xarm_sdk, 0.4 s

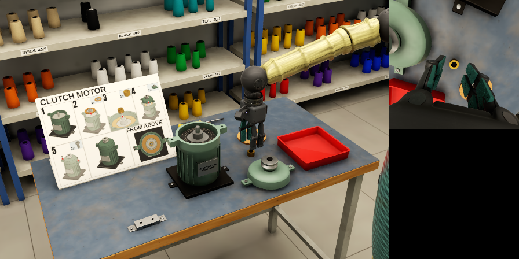R 710 -226 65, 0 0 -100, 94 -34 0, 48. Base. Camera -16 837 882, 59 -63 -52, -74 -67 -3
arm.set_servo_cartesian([710.3, -226.4, 65.1, 179.9, 0.0, 70.0])
arm.set_gripper_position(366)
base.move(0.0, 0.0, 0.0)

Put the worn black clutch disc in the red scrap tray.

arm.set_servo_cartesian([711.7, -222.3, 160.8, 180.1, 0.2, 70.0])
